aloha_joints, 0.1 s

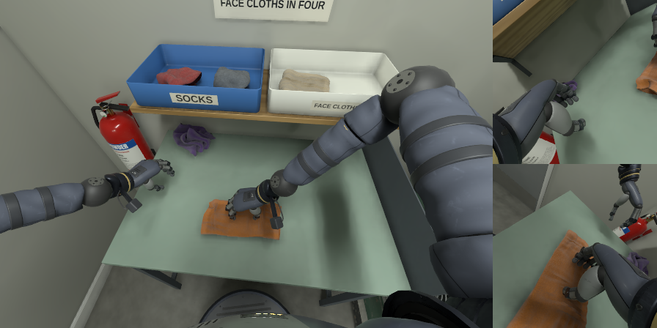R joints 96 17 -147 105 -22 -7 108, 406 -29 844, 0 0 -100, 17 99 0, 56, tips 15 11 124, 21 82 126, 4 82 125, -13 83 122, -28 85 109. L joints 74 63 -113 102 -21 -8 98, 541 234 902, 28 -20 -94, -76 56 -34, 40, tips 15 -19 124, 21 -74 125, 4 -74 125, -12 -75 122, -27 -76 109. Torso joints 780. Base. Head -6 52. Camera 126 -7 1485, 62 -6 -78, -10 -100 0
[1.292, 1.107, -1.965, 1.784, -0.362, -0.136, 1.717, 0.42, 0.015, -0.019, 0.124, 0.021, -0.074, 0.125, 0.004, -0.074, 0.125, -0.012, -0.075, 0.122, -0.027, -0.076, 0.109, 1.667, 0.300, -2.563, 1.835, -0.380, -0.118, 1.889, 0.58, 0.015, 0.011, 0.124, 0.021, 0.082, 0.126, 0.004, 0.082, 0.125, -0.013, 0.083, 0.122, -0.028, 0.085, 0.109, 0.780, 0.000, 0.000, 0.000, -0.099, 0.900]

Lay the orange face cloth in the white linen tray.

[1.292, 1.105, -1.965, 1.784, -0.363, -0.136, 1.717, 0.42, 0.015, -0.019, 0.124, 0.021, -0.074, 0.125, 0.004, -0.075, 0.125, -0.012, -0.075, 0.122, -0.027, -0.077, 0.109, 1.662, 0.301, -2.561, 1.830, -0.382, -0.115, 1.888, 0.58, 0.015, 0.012, 0.124, 0.021, 0.083, 0.125, 0.004, 0.081, 0.125, -0.013, 0.083, 0.121, -0.028, 0.085, 0.109, 0.780, 0.000, 0.000, 0.000, -0.101, 0.899]
